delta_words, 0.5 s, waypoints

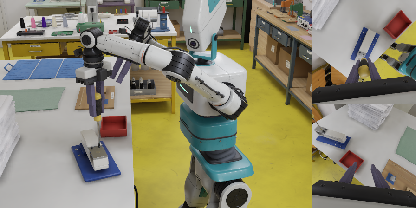R -184 590 1675, -46 84 -29, -53 0 85, 55. L -214 571 1280, -1 100 0, 58 1 81, 29. Base. Camera 791, -1 39 92, 100 1 0

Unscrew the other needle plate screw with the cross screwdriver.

R right 0 L left 1 down 2 near 1 tipaway 1 ccw 67 close 19 B500500500
